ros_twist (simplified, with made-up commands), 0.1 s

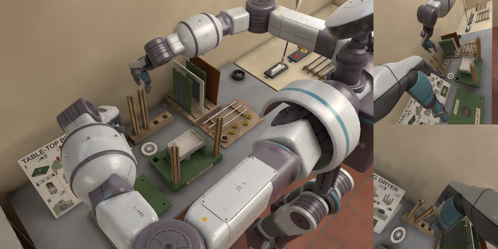R 695 240 333, -1 -2 -100, 100 -1 -1, 26, tips 22 26 153, 22 90 155, 9 54 93. L 458 519 427, 0 0 -100, -71 70 0, 119, tips 22 14 152, 30 -130 154, 6 -130 154. Base. Camera -192 769 1241, 50 -43 -75, -66 -75 0

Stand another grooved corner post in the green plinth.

right_twist: {linear: {x: 0.132, y: -0.033, z: -0.016}, angular: {x: 0.00, y: 0.00, z: 0.00}}
right_gripper: {position: 0.026}
right_thumb: {thumb_x: 0.000, thumb_y: 0.000, thumb_z: 0.000}
right_index: {index_x: 0.000, index_y: 0.000, index_z: 0.000}
right_middle: {middle_x: 0.000, middle_y: 0.000, middle_z: 0.000}
left_twist: {linear: {x: 0.000, y: 0.000, z: 0.000}, angular: {x: 0.00, y: 0.00, z: 0.00}}
left_gripper: {position: 0.119}
left_thumb: {thumb_x: 0.000, thumb_y: 0.000, thumb_z: 0.000}
left_index: {index_x: 0.000, index_y: 0.000, index_z: 0.000}
left_middle: {middle_x: 0.000, middle_y: 0.000, middle_z: 0.000}
cmd_vel: {linear: {x: 0.000, y: 0.000}, angular: {z: 0.00}}
